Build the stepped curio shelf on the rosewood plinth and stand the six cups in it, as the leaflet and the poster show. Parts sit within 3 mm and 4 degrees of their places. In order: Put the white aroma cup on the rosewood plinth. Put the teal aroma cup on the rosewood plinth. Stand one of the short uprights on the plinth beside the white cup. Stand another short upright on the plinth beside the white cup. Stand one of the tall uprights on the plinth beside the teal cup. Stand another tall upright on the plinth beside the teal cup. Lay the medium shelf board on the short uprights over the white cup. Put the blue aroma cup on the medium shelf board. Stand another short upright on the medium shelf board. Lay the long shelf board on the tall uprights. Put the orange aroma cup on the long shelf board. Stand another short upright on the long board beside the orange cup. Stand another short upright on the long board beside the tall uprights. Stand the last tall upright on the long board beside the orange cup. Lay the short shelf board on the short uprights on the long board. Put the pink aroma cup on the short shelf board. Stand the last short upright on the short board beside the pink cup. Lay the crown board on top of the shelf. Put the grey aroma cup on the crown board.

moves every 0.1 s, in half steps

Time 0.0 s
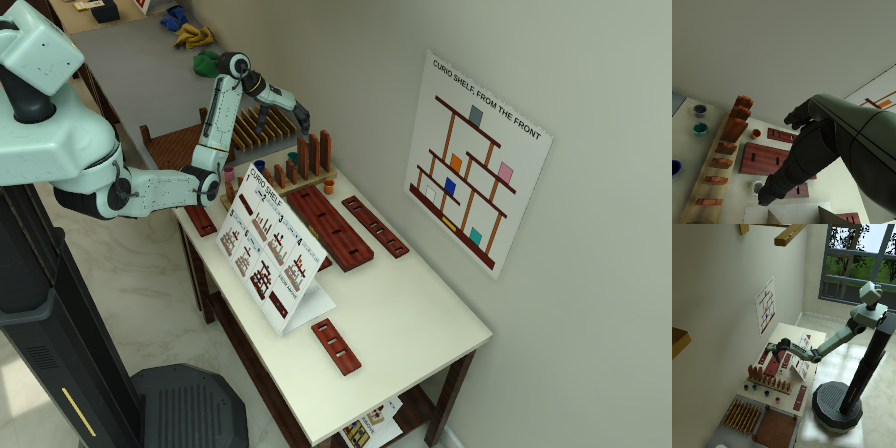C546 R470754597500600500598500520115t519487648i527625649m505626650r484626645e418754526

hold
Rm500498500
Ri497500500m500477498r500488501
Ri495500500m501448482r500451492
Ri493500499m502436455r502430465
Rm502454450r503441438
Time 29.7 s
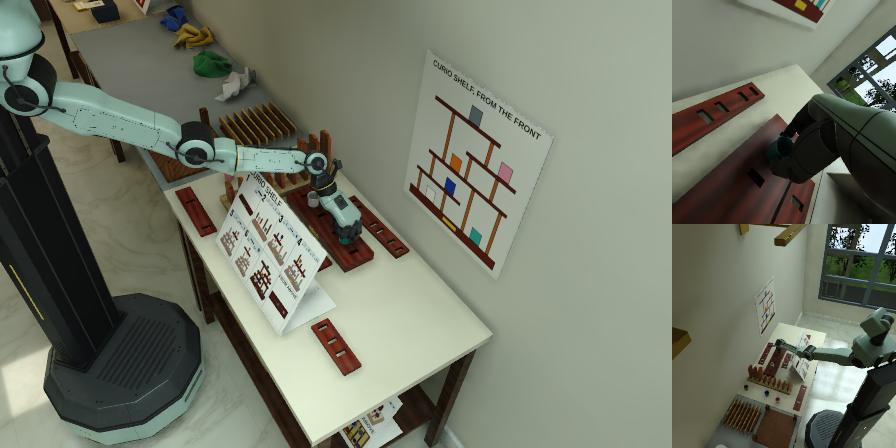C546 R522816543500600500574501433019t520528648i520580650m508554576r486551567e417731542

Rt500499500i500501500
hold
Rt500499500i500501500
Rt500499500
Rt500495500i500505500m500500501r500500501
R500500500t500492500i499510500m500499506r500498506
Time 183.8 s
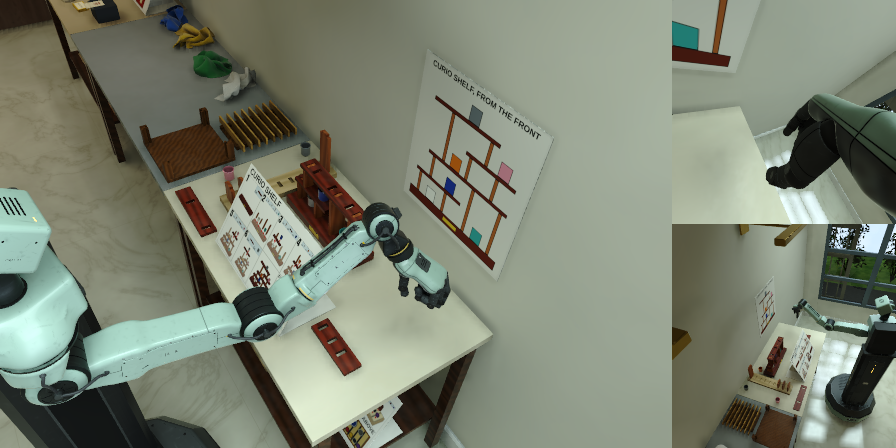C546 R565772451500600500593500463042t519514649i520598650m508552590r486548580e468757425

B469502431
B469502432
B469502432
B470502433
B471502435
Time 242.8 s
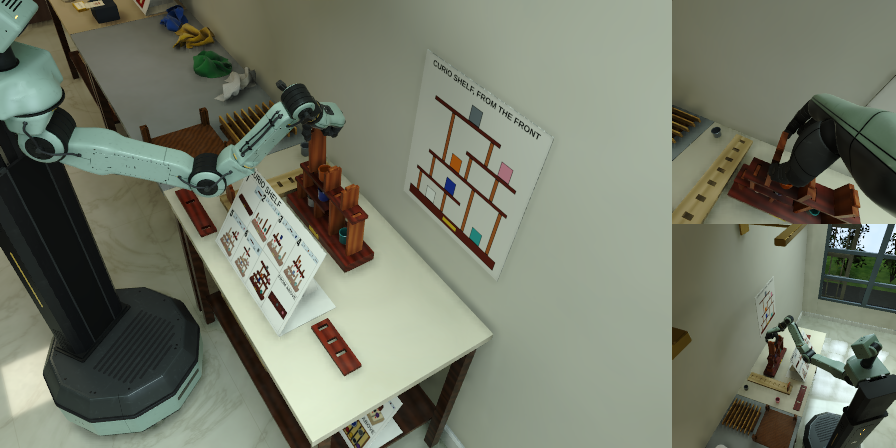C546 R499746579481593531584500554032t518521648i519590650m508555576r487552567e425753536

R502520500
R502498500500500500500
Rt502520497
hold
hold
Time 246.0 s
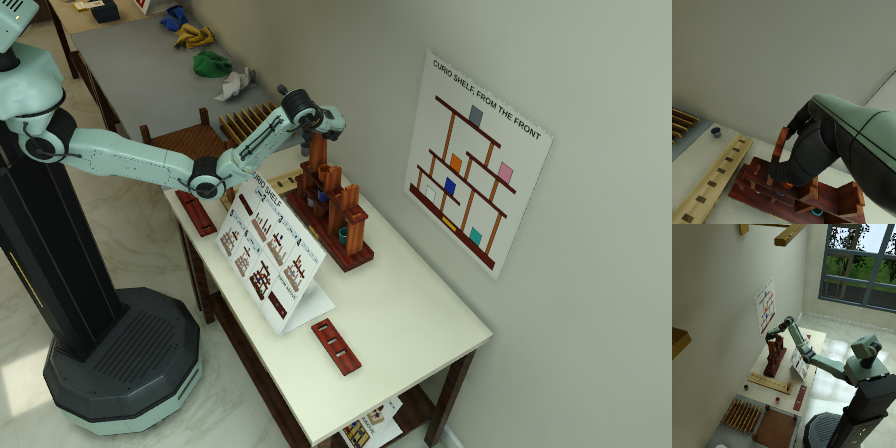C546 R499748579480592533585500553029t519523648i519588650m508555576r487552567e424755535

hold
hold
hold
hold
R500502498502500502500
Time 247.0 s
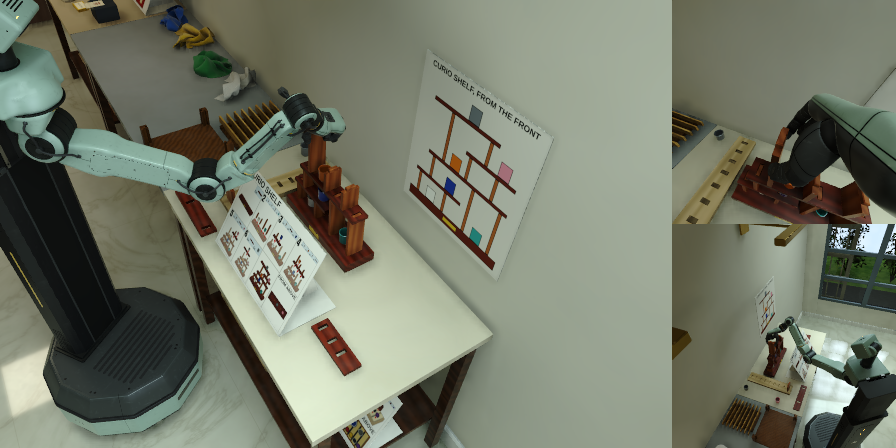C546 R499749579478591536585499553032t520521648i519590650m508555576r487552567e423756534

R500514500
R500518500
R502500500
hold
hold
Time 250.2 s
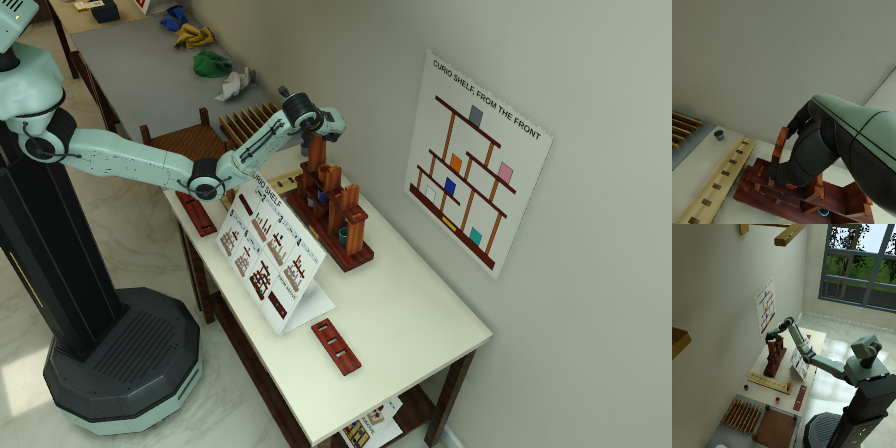C546 R499750580478590537586500552032t518521648i519590650m508555576r487552567e423756535

R502510498
R500510498
R500510498
R500506498
R500502498
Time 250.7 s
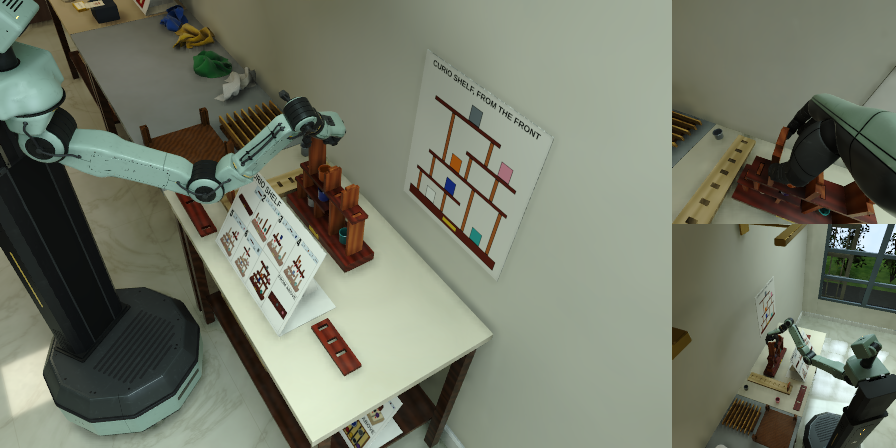C546 R499752579478590537586500552032t519521648i519590650m508555576r487552567e423758535

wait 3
R500502500t501515498i502486498
Rt500504500i500496500
Rt500499500i500501500
hold
Rt500499500
Ri500501500
Rt500497500i500503500
Rt500494500i500508500m500499505r500498504
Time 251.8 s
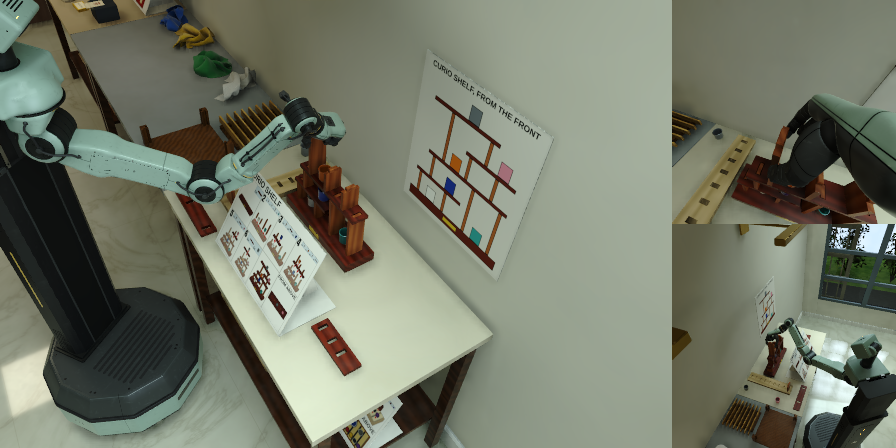C546 R499752579478590537586500552037t519518649i519593650m508555576r487552567e423758535

Rt500491500i500510500m500499507r500499506
Rt501491500i501510500m500500507r500499506
Rt501495500m500500507r500499507
Ri500502500m500499506r500499506
R500494500m500499505r500498505
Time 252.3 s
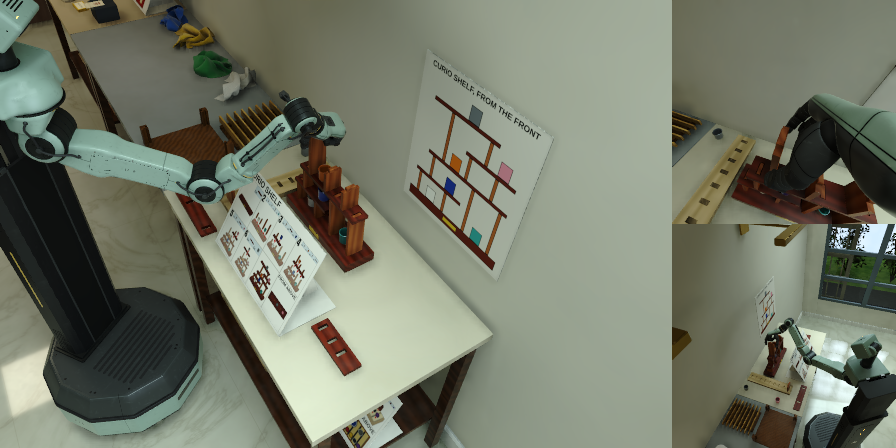C546 R499752579478590537586500552052t520508649i520605650m508553586r487549577e423758535

R500478500
R500464500
R498464500m500500501
R498472500
R500484500
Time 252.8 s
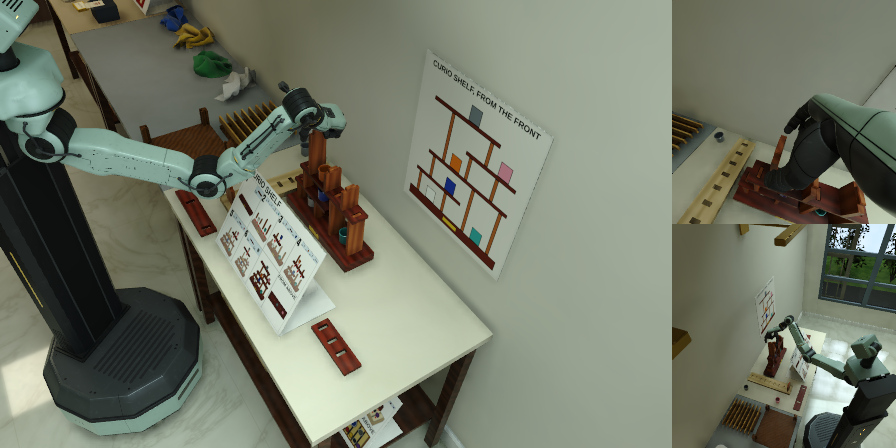C546 R499745579478590537586500551051t519508649i519604650m508553589r487548580e425753535

hold
hold
Ri500501500
Rt500497500i502504500m499500506
Rt500491501i505510501m498505527
Rt500484500i507513501m498533551
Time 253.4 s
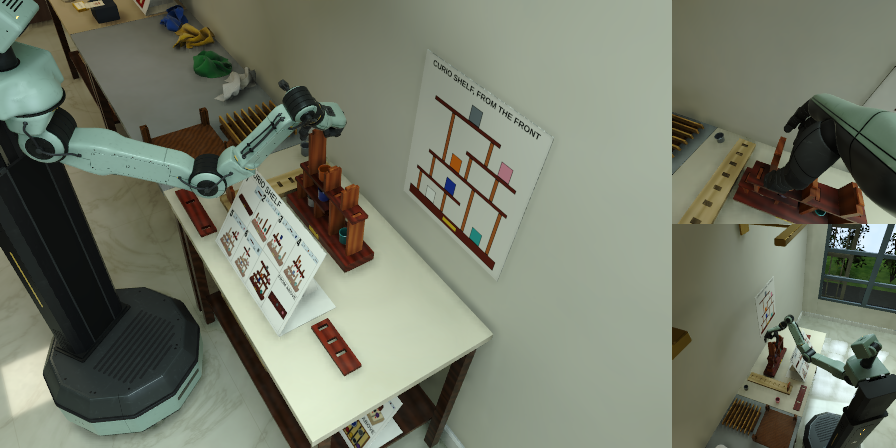C546 R499744579478590537586500552058t519504649i521610650m507552600r487548580e425752535

Rt500483499i508511500m501560551
Ri506509498m502566529
Ri504507498m501538507
Rm501518500
Rm500506500
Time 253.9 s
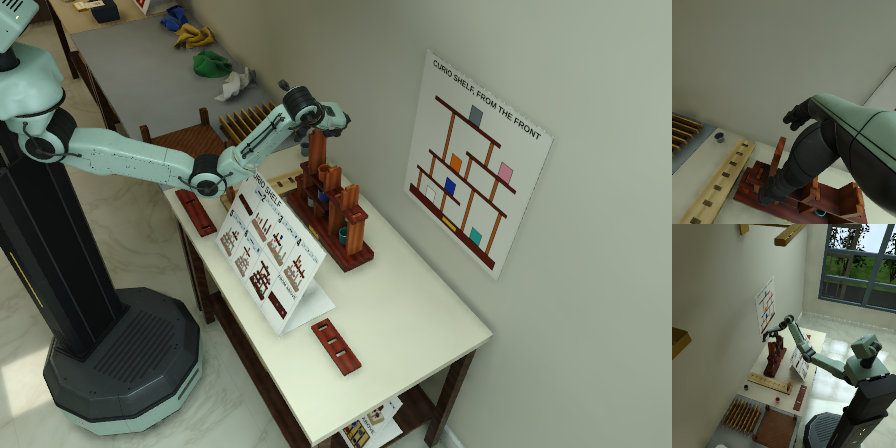C546 R499744579478590537586500552115t519488647i530625649m508621650r487548580e425752535

hold
Rt500502501i500498501
R501500484t500509501i500493501m500496500
R503500460496500498500t500512501i500490501m500493500
R507500430494500496500t500513501i500490500m500490500
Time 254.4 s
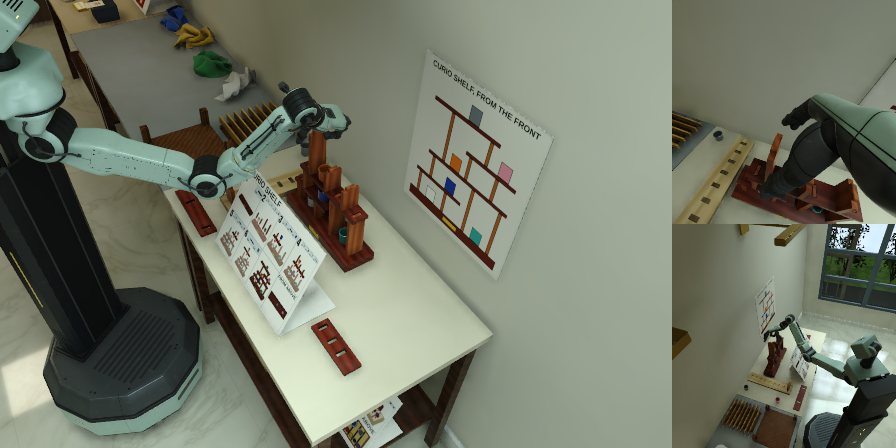C546 R499745575478591535586500551105t519496649i531618651m508622650r487548580e425752533

R507500408492500494500t500511500i500494499m500489500
R508502396490500494500t500505500i500494499m500489500
R508502396490500494500t500504500i500497500m500495500
R508504396490500494500i500497500m500495500
R508506396490498496500t500501500i500501500m500499500
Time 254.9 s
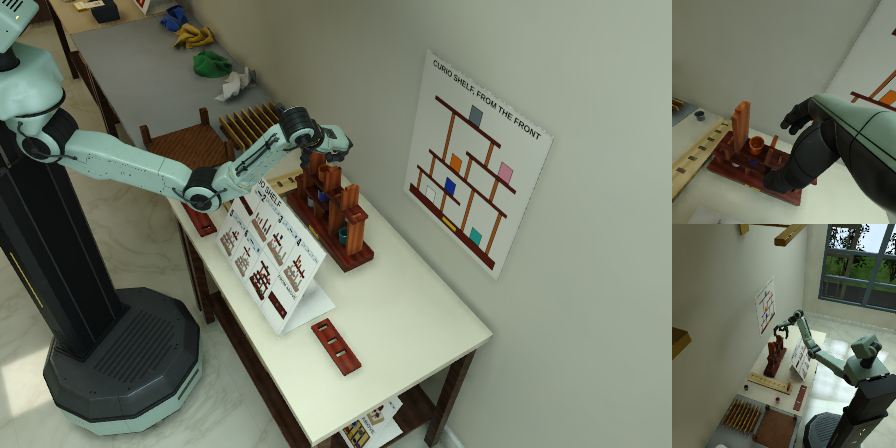C546 R502745550484594529586499551084t519506649i530609650m508609650r487548580e425751518

R508512396490498496500t500505500i500498500m500497500r500500499
R508516396488500494500t500500499i500500499r500501500
R508520398488500494500t500499500i500497500
R508524400490500496500t500506500i500497500m500496499r500500499
R508530400490500496500t500499500i500498500m500499500r500500501
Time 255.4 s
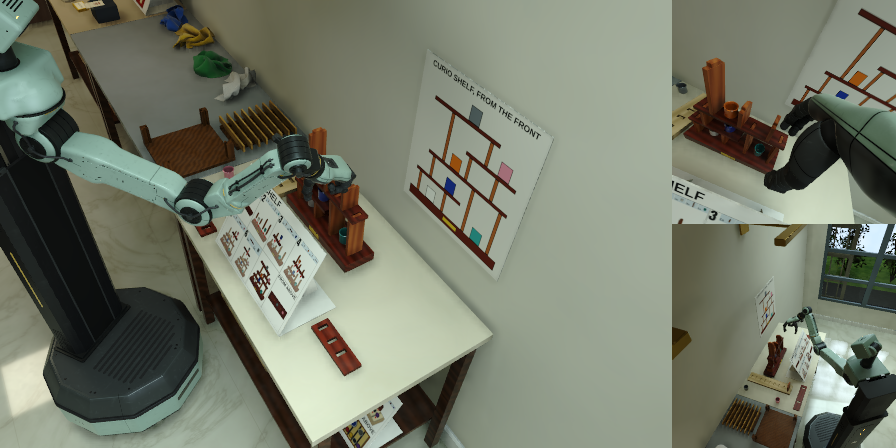C546 R504750518489598519585500552078t519508649i530606650m508605650r487549579e423750504

R508534402490500494500m500501500
R508538404490500494500r500500501
R508544404490500494500m500501500
R507548406490500494500
R507552410490500494500
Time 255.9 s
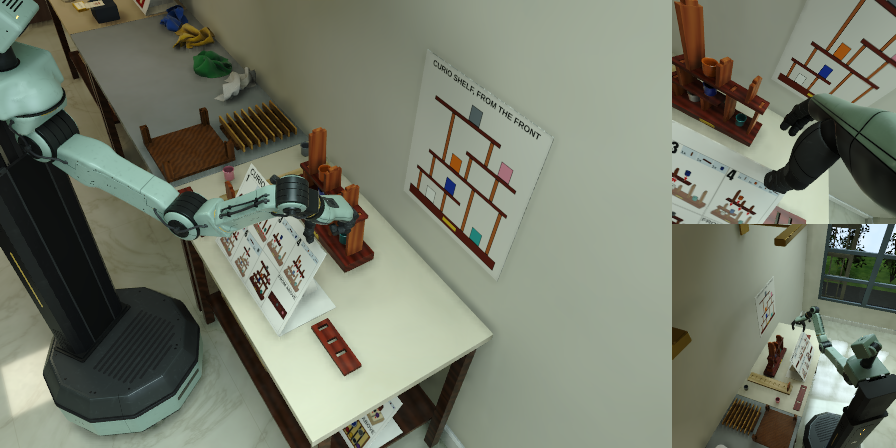C546 R507762491494599510585500553080t519507649i530606650m508606650r487549580e419750492

R507556414490500494500
R507564418490500496500
R505574426492500496500
R504582436494500496500
R504590448494500496500
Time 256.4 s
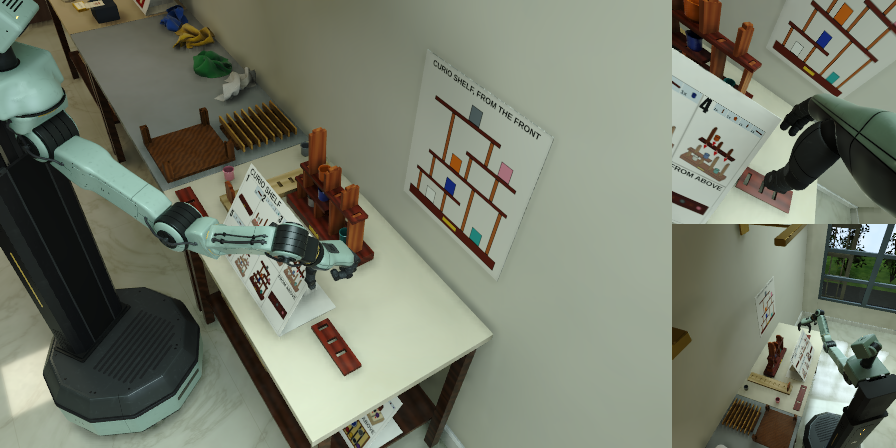C546 R508781469498600504585500553080t519507648i530606650m508606650r487549580e414751484

R504594458494502496500
R503594472
R503590484496500498500
R502574492
R502550496
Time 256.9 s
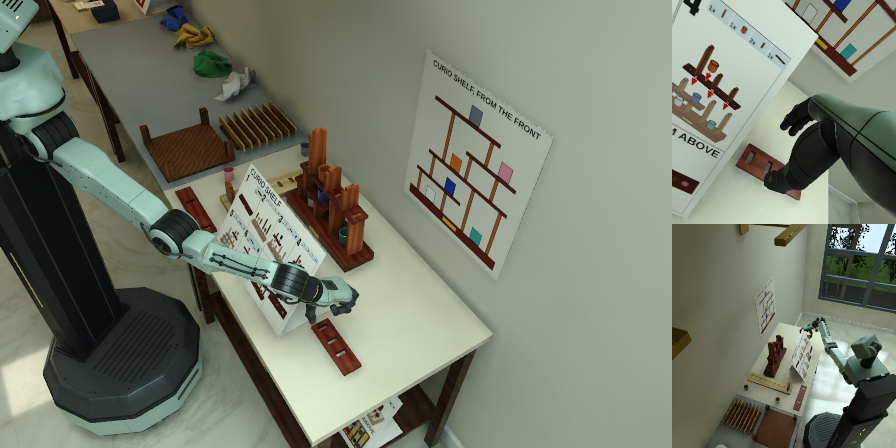C546 R509806461499600500585500553080t519507648i530606650m508606650r487549580e412755483

R500526500
hold
hold
hold
hold
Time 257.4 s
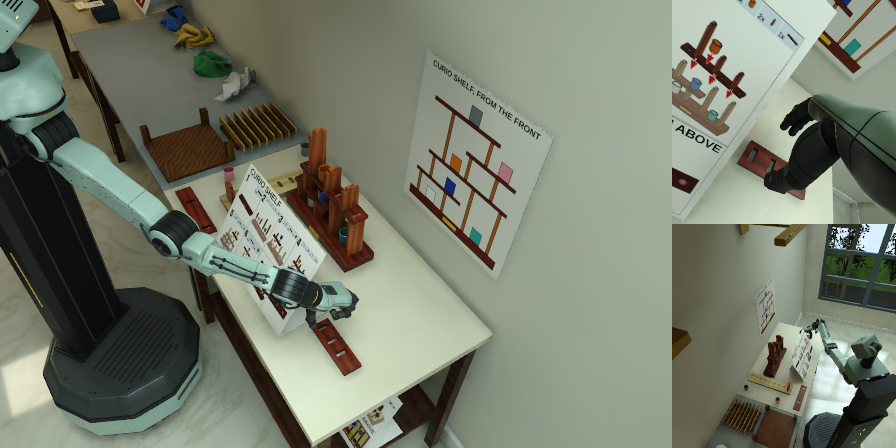C546 R509809461500600500585500553080t519507648i530606650m508606650r487549580e411756483

R500506500
R500520500e500518500
R500536500e500538500
R500546500e500546500
R502544500e500544500
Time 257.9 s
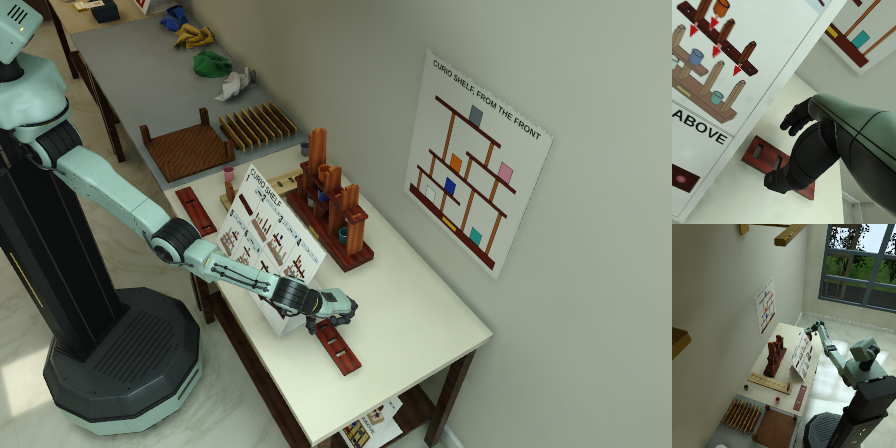C546 R509818461500600500585500553080t519507648i530606650m508606650r487549580e411763483

R500538500e500542500
R500522500e500530500
Re498510500
hold
hold
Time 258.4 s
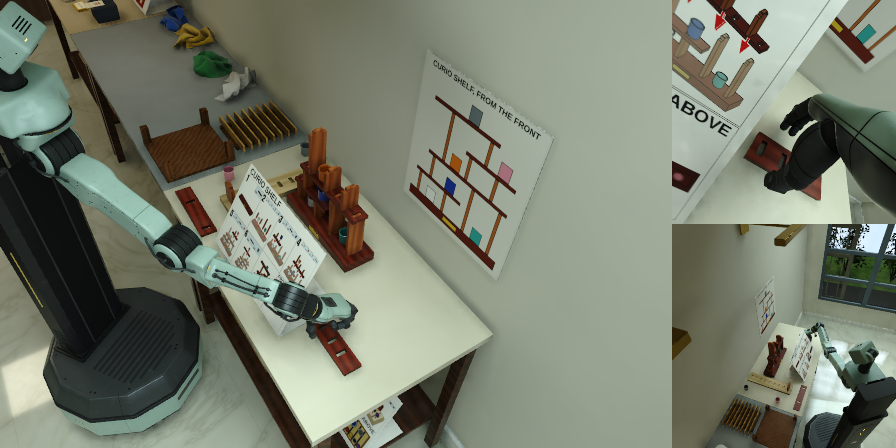C546 R509821461500600500585500553080t519507648i530606650m508606650r487549580e411769483

hold
hold
R500520500t500504500i500496500m500497500
R502536500t500506500i500495500m500495500
R502538500500498500500i500495500m500495500
R502528500t500505500i500495500m500495500
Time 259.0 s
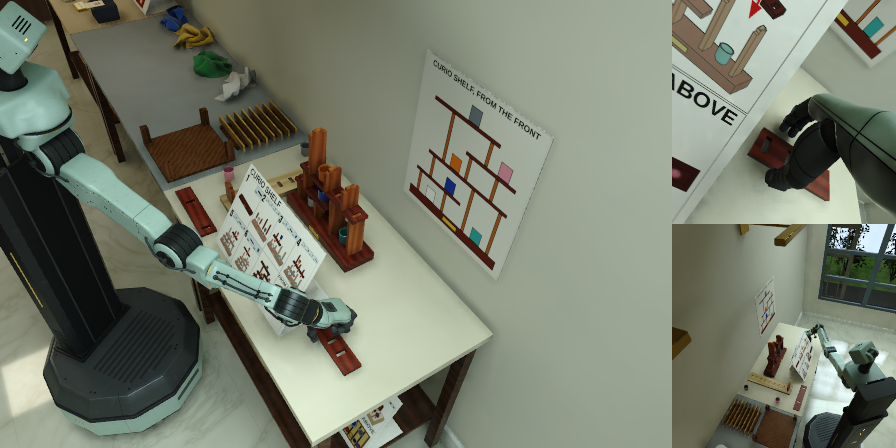C546 R509827461500600500585500553072t519511649i530602650m508602650r487549580e412768483

R500514500500500498500t500505500i500495500m500495500
Ri500495500m500495500
Rt500504500i500495500m500495500
R500504500t500504500i500495500m500495500
Rt500505500i500495500m500495500
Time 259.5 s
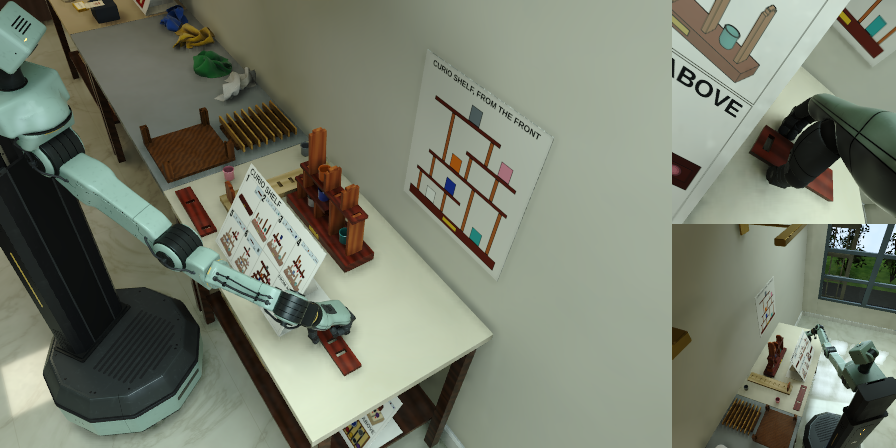C546 R509829461500600500585500553059t519515649i530594650m508594650r487549580e412768483

Ri500495500m500495500
Rt500505500i500495500m500495500
Ri500495500m500495500
Rt500506500i500498500m500498500
Rt501521497i499492498m500492497r500500497
Rt503534493i499486497m500486496r500500496
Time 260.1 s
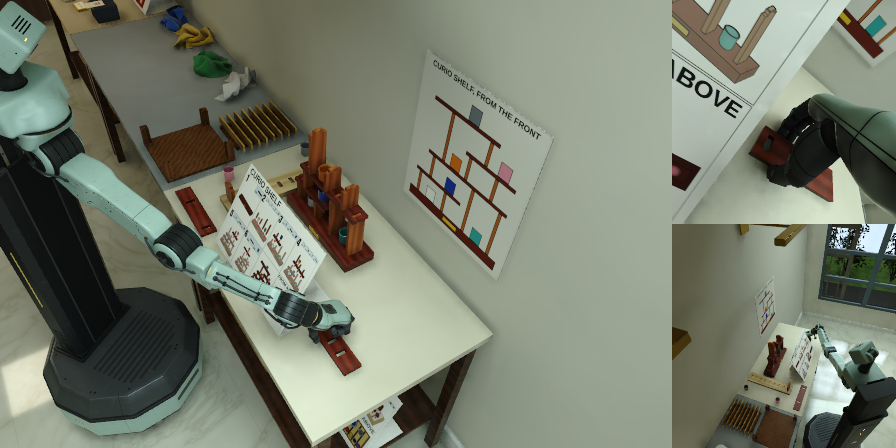C546 R509829461500600500585500553052t519518649i530588650m508589650r487549579e412768483

Rt503538490i499483496m499484494
Rt503539490i499482496m499482494r500500497
Ri498481496r500500497
R500500500r500500497
R500480500r500500497
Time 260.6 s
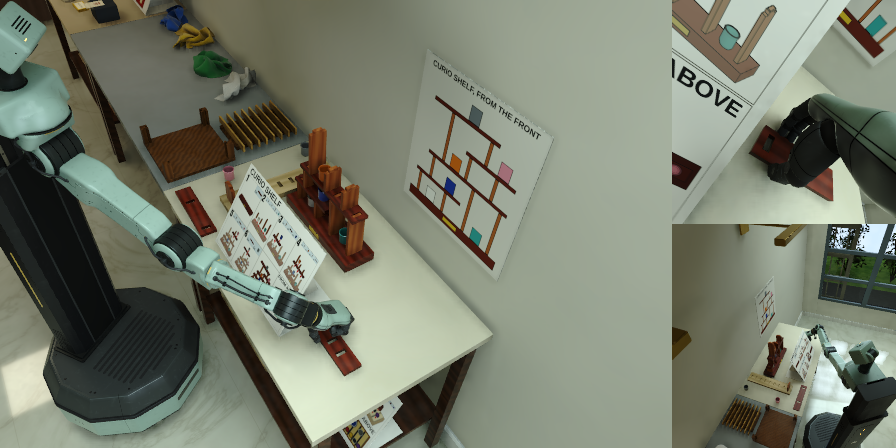C546 R509829461500600500585500553049t519519649i530588650m508588649r487549574e412768483

R500452500r500501497
R500422500
R500402500t504538490r500501497
R500392500
R500390500
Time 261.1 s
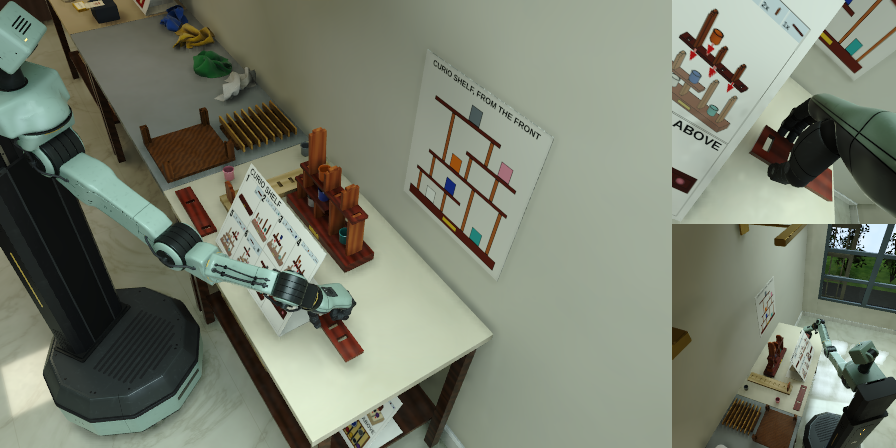C546 R509808461501600500585499553049t519519649i530588650m508588649r487550569e412766482

R500392500r500501498
R500392500
R500390500
R500390502
R500392508
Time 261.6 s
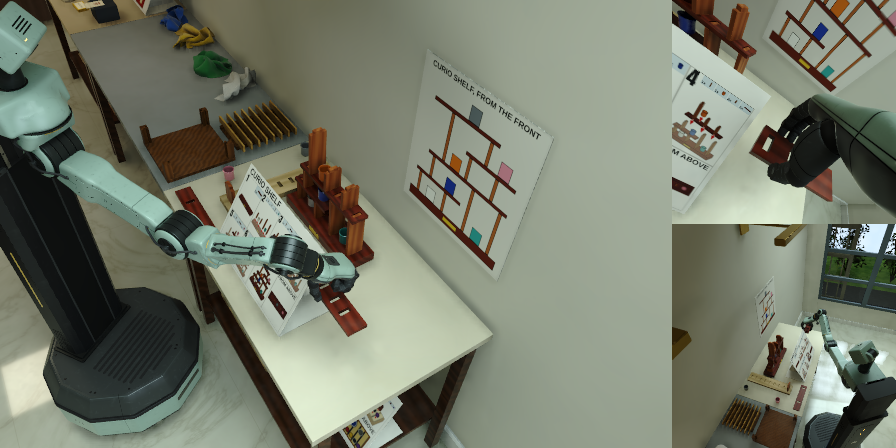C546 R510778461501600500585499553049t519519649i530588650m508588649r487551567e416751480

R499394516
R501398528
R502402542
R502410560
R503422574
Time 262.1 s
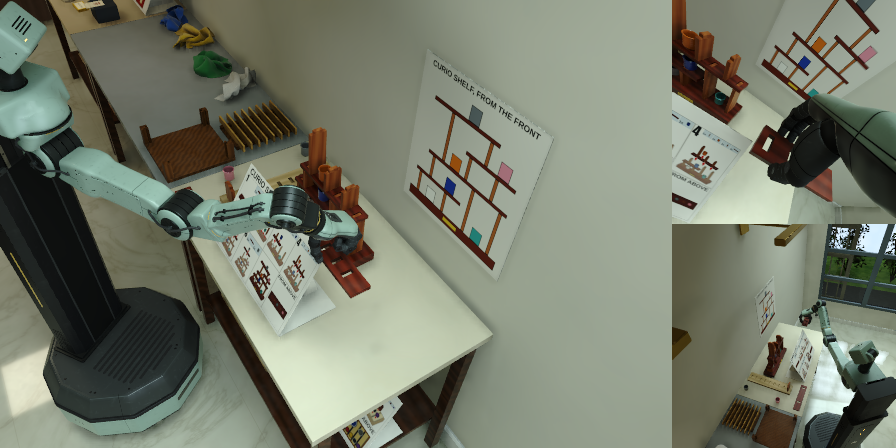C546 R510750471501600500585499553049t519519649i530588650m508588649r487551567e421737483

R505442586498500500500
R504456594
R504470602
R504478606
R504488606
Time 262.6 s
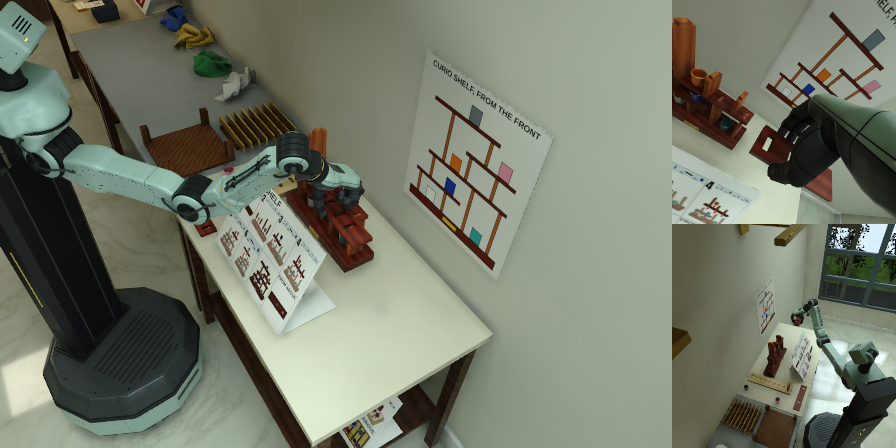C546 R511739498501600499585500553049t519519649i530588650m508588649r487551567e426738497

R504496606498500500500
R506506606
R506512606
R504520604500498500500
R504526602
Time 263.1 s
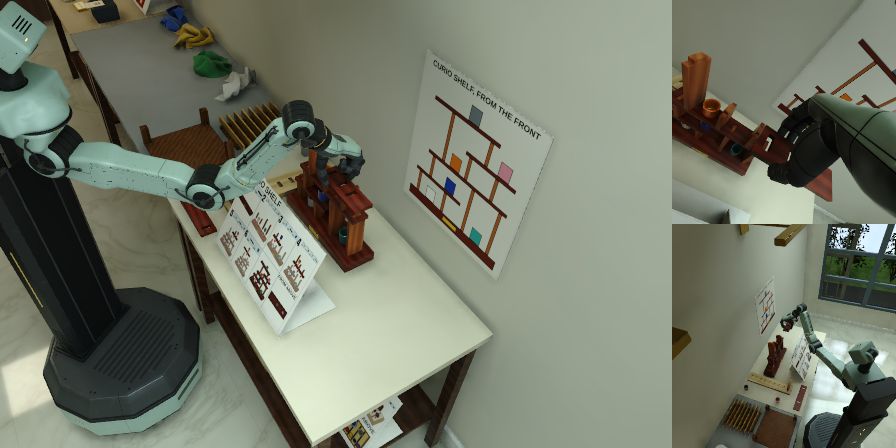C546 R512740524501600498585500553049t519520649i530588650m508588649r487551567e430745516

R504534602500500498500
R504538598
R503540588498500500500
R503540574
R502538550
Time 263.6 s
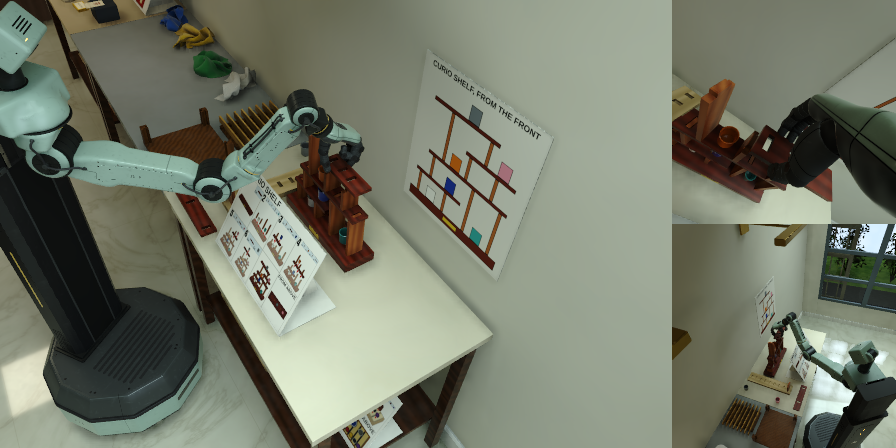C546 R514752553501600497585501553049t519520649i530588650m508588649r487551567e429754532

R501530526
R500516510
hold
hold
hold
hold
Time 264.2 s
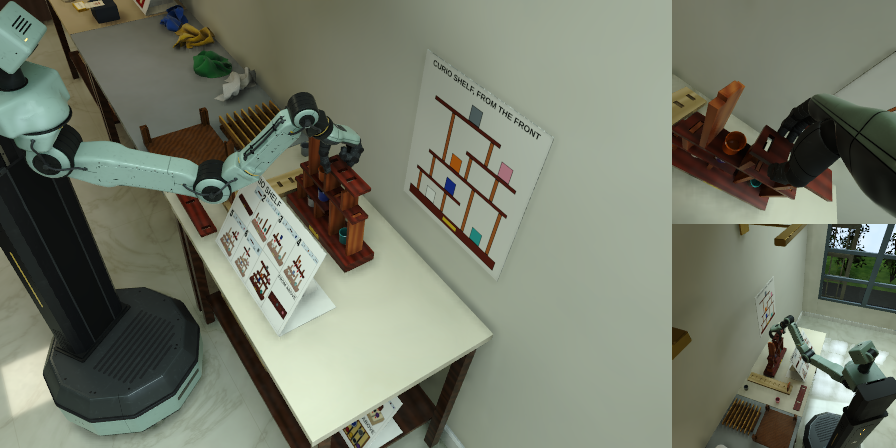C546 R514756556501600497585500553049t519519649i530588650m508588649r487551567e428757534

R500502498
R498506498
R498510500502498500500
R498510500
R500510498
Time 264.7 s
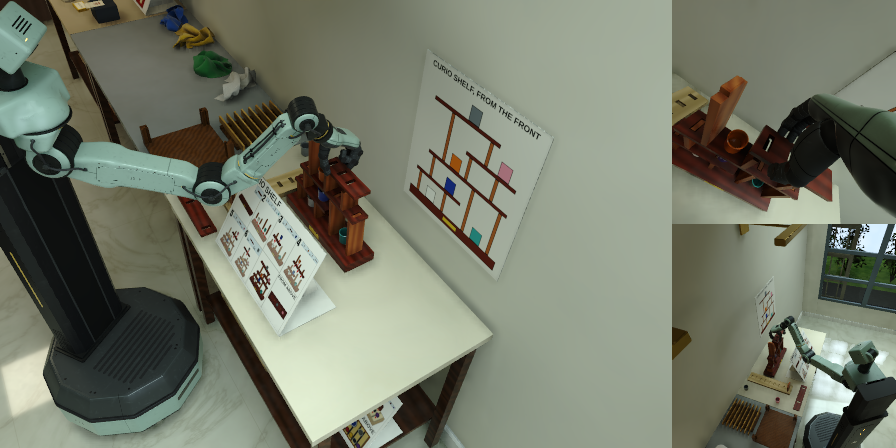C546 R514758556501600498584500554049t519519649i530588650m508588649r487551567e427759533

R500508498
R500510500
R500510500
R500510500
R500510500
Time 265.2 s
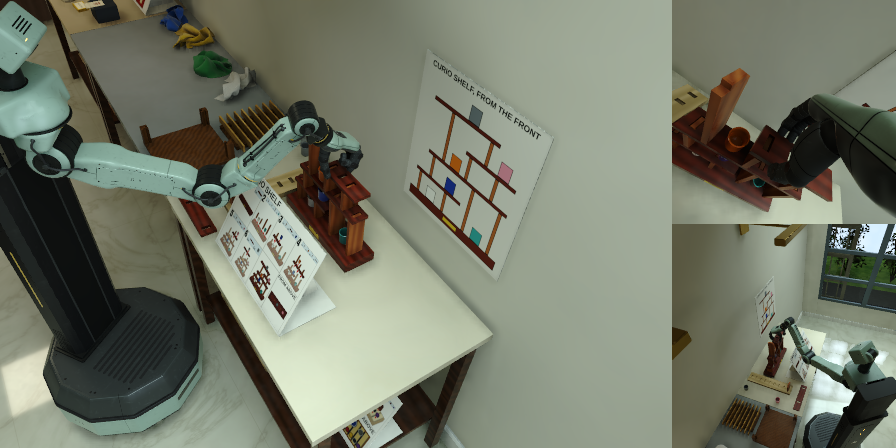C546 R514761556501600498584500554049t520520649i530588650m508588649r487551567e426761533

R498510500
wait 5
R500502500t502527495i499487498m500487497r500501500
Rt500508499i500496499m500496499r500501500
Rt500499500i500501500m499500500r500499500
Rm500501500r500499500
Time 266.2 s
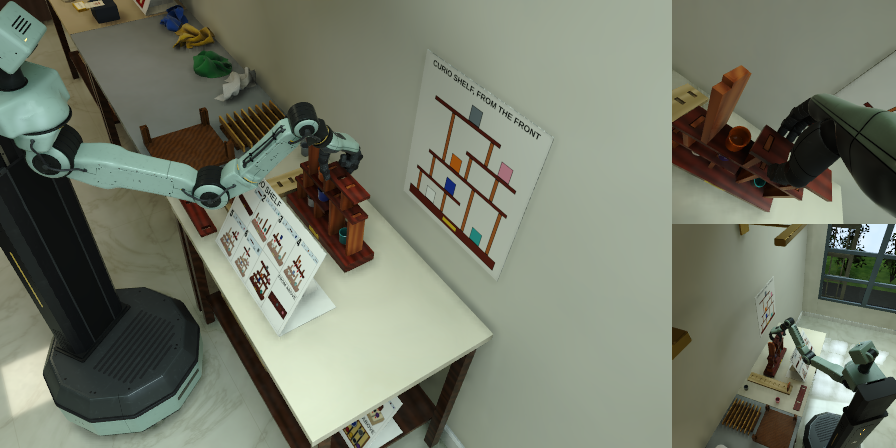C546 R514762556501600498584500554052t519518649i531589650m508589650r487551567e426762533

Rt500499500
Ri500501500m500501500
R500500498502500500500t500497500i500503500m500503500
Rt500495500i500507500m500507500r500499504
Rt500493500i500510500m500510500r500499506
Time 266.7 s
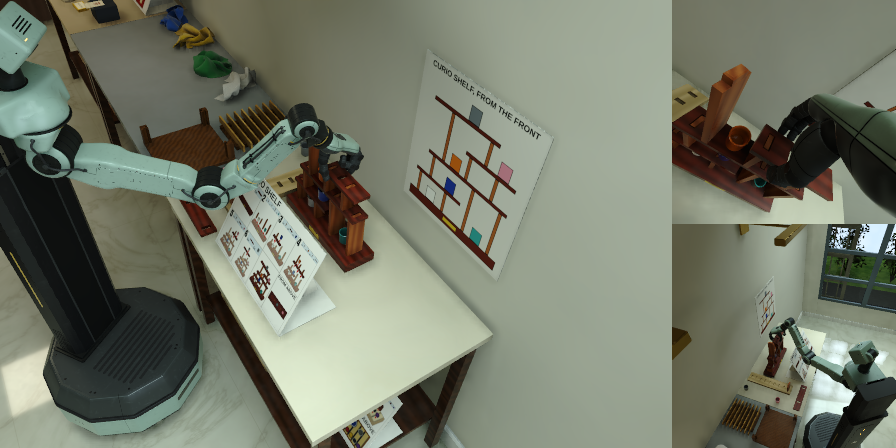C546 R514762556501600499584499554060t519515649i530593650m508594650r487550568e426762533

Rt500493500i500511500m500511500r500500508
Rt500494500i500509500m500509500r500499507
Ri500505500m500505500r500499506
hold
hold
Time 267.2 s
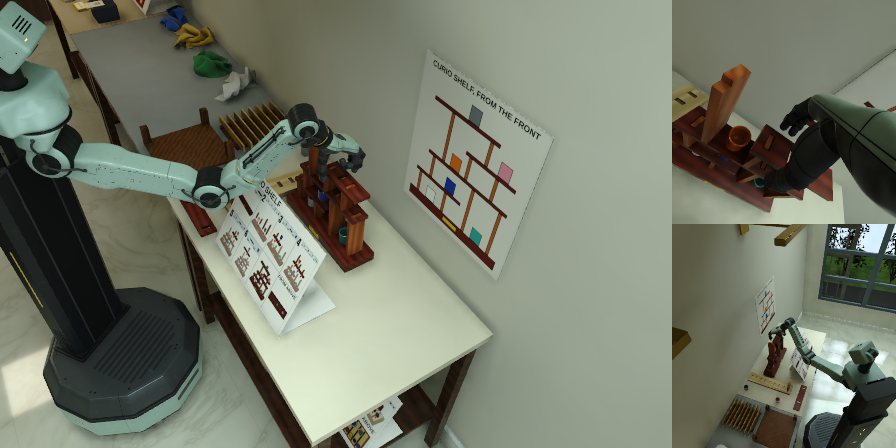C546 R514762556501600499584499554079t519507649i531606650m508606650r487549578e426762533

R500494500r500500501
R500478500
R498464500
R498464500
R500472500
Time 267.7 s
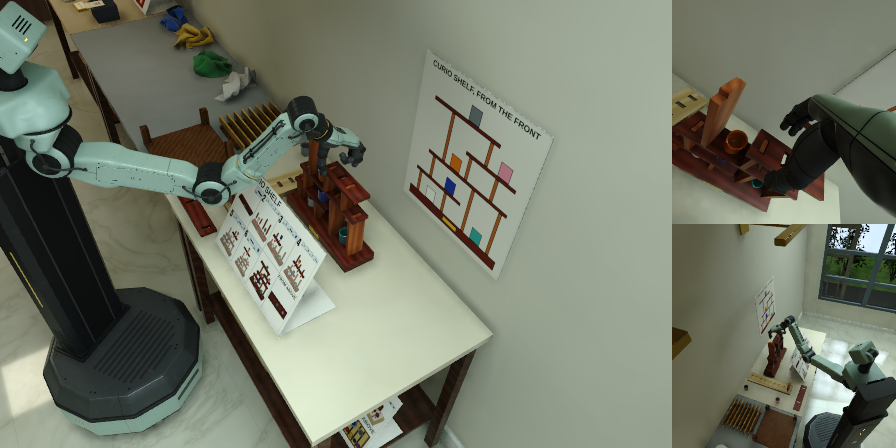C546 R514756556501600499584499554080t519506649i531606650m508606650r487549580e427758533

R500484500
hold
hold
hold
R500496500
R500488500e500488502
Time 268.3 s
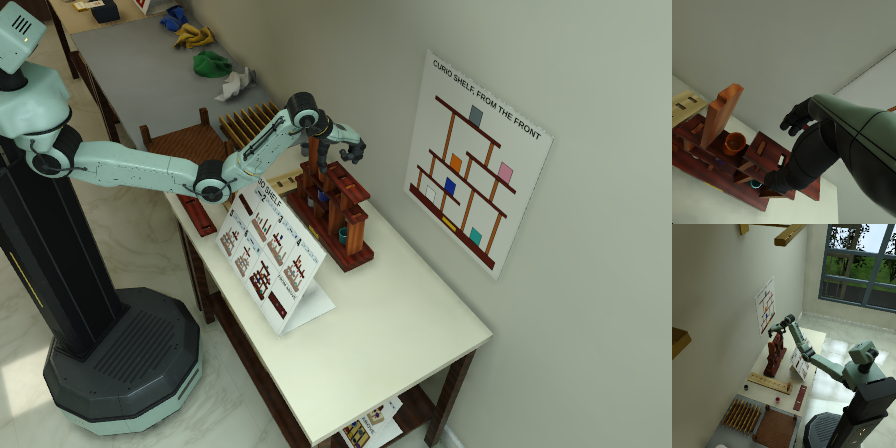C546 R514754556501600499584499554080t519506649i531606650m508606650r487549580e428756533

R500480500e500480502
R500474500e500474502
R500470500e500468502
R500462500e500462502
R500456500e500458502
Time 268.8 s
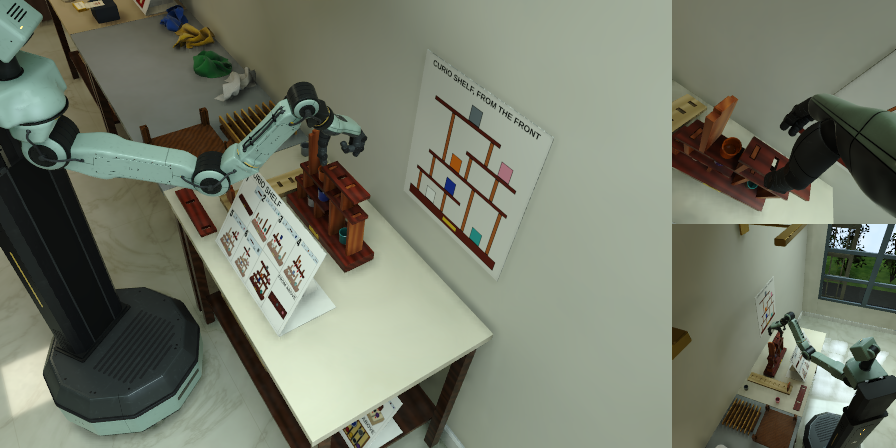C546 R514746556501600499584499554080t519506649i531606650m508606650r487549580e428748533

R500450500e502452500
R498450500e502452500
R498454500e500454500
R500456500e500456500
R500458500e500456500
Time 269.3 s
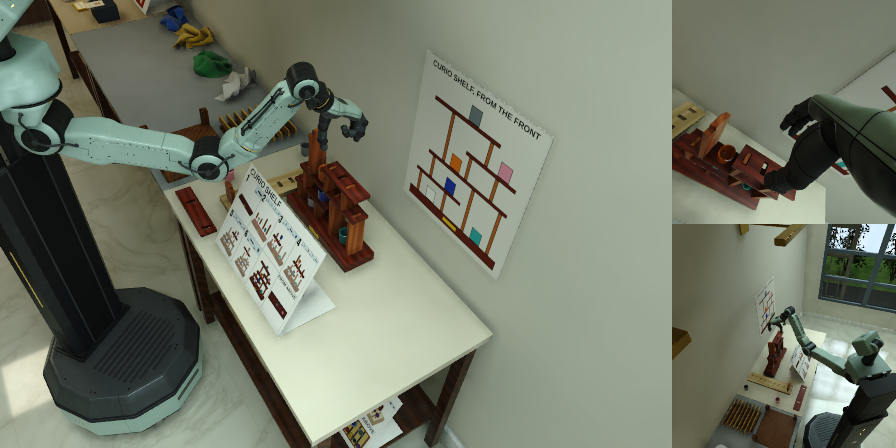C546 R514733556501600499584499554080t519506649i531606650m508606650r487549580e428735533

R500456500e500456500
R500456500e500456500
R500456500e500456500
R500456500e500456500
R500456500e500456500
